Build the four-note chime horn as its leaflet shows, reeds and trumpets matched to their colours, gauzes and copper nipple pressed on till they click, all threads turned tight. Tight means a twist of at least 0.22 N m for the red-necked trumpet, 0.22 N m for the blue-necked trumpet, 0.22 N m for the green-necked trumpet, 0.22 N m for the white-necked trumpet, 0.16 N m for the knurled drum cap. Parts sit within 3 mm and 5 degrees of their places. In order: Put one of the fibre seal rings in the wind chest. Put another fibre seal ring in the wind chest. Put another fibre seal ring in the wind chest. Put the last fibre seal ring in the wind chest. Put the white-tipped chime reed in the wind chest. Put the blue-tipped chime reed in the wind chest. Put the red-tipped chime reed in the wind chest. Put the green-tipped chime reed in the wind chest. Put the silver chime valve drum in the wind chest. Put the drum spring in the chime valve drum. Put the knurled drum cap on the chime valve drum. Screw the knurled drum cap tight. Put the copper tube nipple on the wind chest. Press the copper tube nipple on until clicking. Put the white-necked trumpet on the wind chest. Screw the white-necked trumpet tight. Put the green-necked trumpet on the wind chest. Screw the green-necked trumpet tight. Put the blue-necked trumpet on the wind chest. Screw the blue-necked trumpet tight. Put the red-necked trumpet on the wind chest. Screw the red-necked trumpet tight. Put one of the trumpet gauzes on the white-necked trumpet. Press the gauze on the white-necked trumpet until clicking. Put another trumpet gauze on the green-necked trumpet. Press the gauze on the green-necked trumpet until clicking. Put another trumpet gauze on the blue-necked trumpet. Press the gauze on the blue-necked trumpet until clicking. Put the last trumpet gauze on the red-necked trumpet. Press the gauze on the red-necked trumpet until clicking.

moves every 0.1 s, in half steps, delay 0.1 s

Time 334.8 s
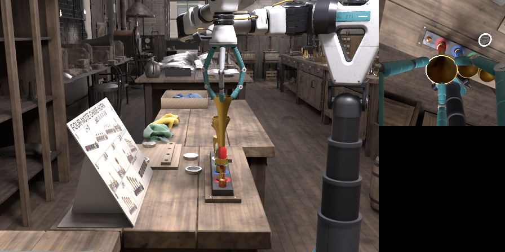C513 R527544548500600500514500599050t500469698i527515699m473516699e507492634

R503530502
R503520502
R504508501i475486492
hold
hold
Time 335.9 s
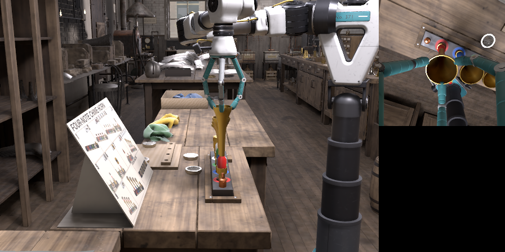C513 R527551548500600501514499599050t500469698i526515699m473516699e507495635

R503504502
R503504502
R504504501
R504504501
R504504501
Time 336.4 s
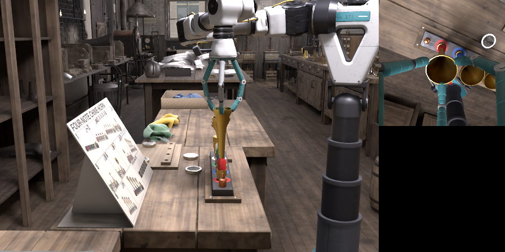C513 R527553548500600501514499599050t500469698i526515699m473516699e507495635

hold
hold
hold
R504500501
R504504501500508500500
R503504502500548500500
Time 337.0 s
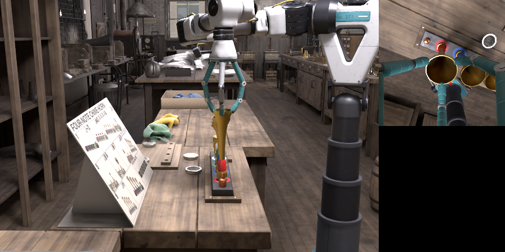C513 R527554548500600501515499599050t500469698i526516699m473516699e507496635

R502500501500594500500
R503500502500628500500m524482491
R503500502500640500500e500502507
R503500502500642500500
R503500502500644500500
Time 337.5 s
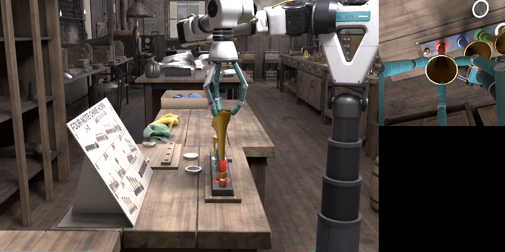C513 R527554548500600500580500560049t500469698i526515699m473515699e507497636

R504500501500644500500
R504500501500644500500e499498509
R506500502500642500500
R506498502500642500500
R506500502500642500500
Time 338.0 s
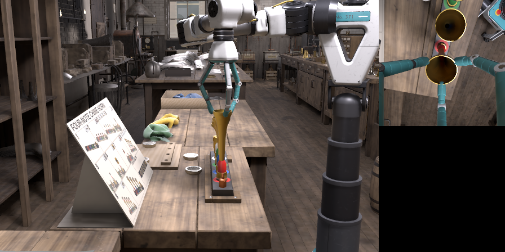C513 R527554548500600500590500457049t500468698i526515699m472515699e507497636

R504500501500644500500
R504500501498644499500
R504500501498644499500e500502507
R504500501500642500500m526484491
R504500501500642500500
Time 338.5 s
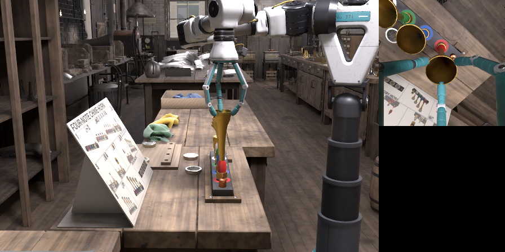C513 R527554548500600499504499400049t500469698i526516699m472515699e507498636

R504500501500642500500
R504498501498644499500e499500504
R504500501500644500500
R504500501500644500500
R504498501500642500500
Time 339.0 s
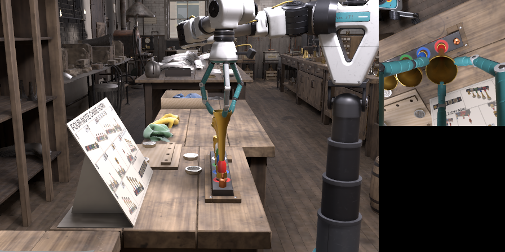C513 R527555548499600500413499450049t500469698i526516699m473516699e507498635

R504498501500642500500e499498504
R504500501500642500500
R504500501500636500500
R504500501500596500500
hold
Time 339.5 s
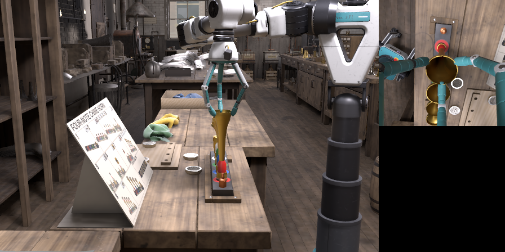C513 R527555548500600501414499551049t500469698i526516699m473516699e507498635

hold
hold
R506498499500500500500
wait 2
R504500501t500514497i482489495m520487494
Rt500505499i494496498m507496498
Rt500499500i501500500m499500500
Rt500499500i501500500m499500500
Rt500498500i501500500m498500500
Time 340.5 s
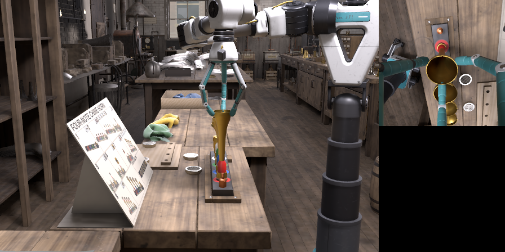C513 R527555548500600501421499561053t500468698i528517699m471517699e507499635

Rt500498500i501501500m498501500
R504498501t500496500i503502500m497502500
Rt500498500
Rt500499500i503502500
Rt500499500m499500500
R504496501500492500500t500498501
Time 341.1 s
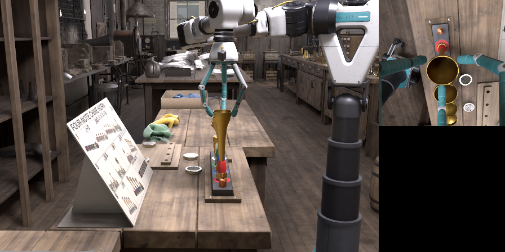C513 R527555548500600501421499561061t500464698i532519699m468519699e507499635

R503496502500450500500
R503496502500402500500
R503496502499368502500
R503496502499358502500e499494509
R504496501500354500500
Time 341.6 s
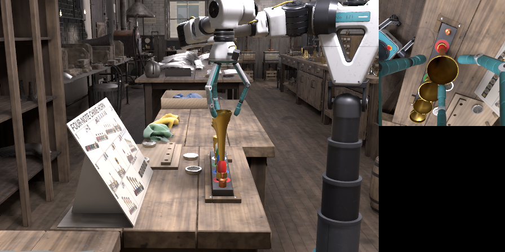C513 R527555548499600500400499508063t500462699i532519699m468519699e507499635

R502496501500354500500
R503498500500354500500
R502498501500354500500
R503496502500352500500e499492509
R503496502500352500500
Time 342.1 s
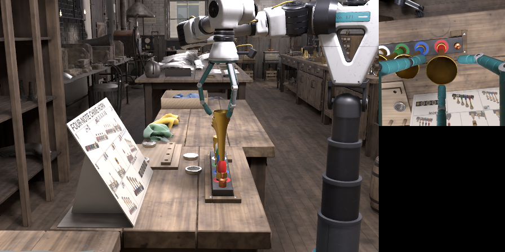C513 R527555548500600500449499414063t500462699i532519699m468519699e507498636

R504496501499354502500
R504498501499354502500
R504498501500354503500
R503498500502352501500
R503498500502352501500e499494502
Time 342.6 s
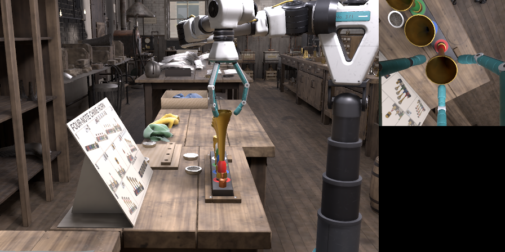C513 R527554548500600499555499416063t500462699i532519699m468519699e507497637

R503498500500354500500
R503496502499354502500
R503496502499354502500
R504496501500352503500
R503498500502354501500e499494502
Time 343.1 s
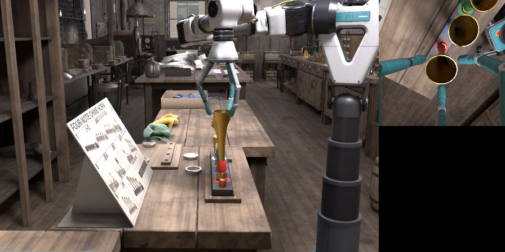C513 R527554548500600499599500513063t500462699i532519699m468519699e507497636

R504498501502354501500
R503498502500362500500t500503500i499499500m502499500
R503496502499402502500t500505500i497497500m504498500
R502496501499450502500t500505500
R503496500t500505500i496498500m504498500
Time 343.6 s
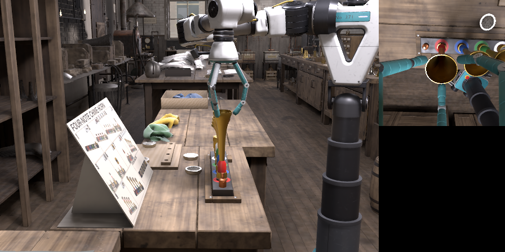C513 R527554548500600500546500589057t500466699i531518699m470517699e507496636

Rt500499500i496498500m504498500
R504498501500500500500t500499500
Rt500506499i495497499m505497499
Rt500515497i485491496m515491496
Rt500522494i475486492m524486492
Rt500521494i473485491m526485491
R504496501500508500500
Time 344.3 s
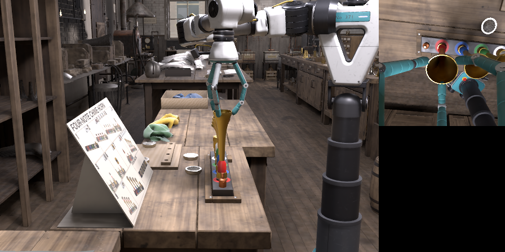C513 R527555548500600500543500590050t500469699i528516699m474515699e507496636

R503496502500550500500i474484492
R503496502500596500500m525485492
R503496502500632500500
R503498502500644500500e499496504
R503498502500646500500
